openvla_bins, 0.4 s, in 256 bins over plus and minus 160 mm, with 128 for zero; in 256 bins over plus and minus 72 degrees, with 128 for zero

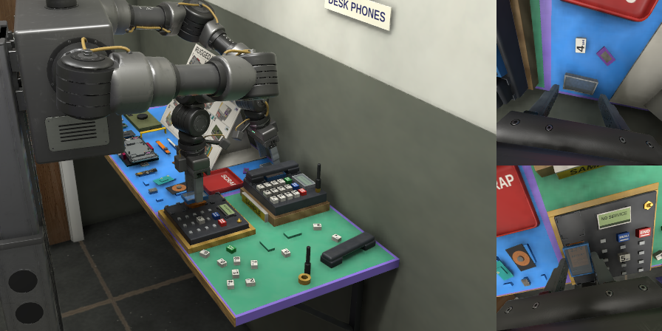R -140 72 1660, 1 89 45, 47 40 -79, 43. L 63 -23 1891, 25 80 55, -47 -39 79, 74. Base. Camera 881, 0 -89 -45

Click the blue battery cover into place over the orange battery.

128 130 130 128 127 128 77 128 128 128 128 128 128 171 128 128 128
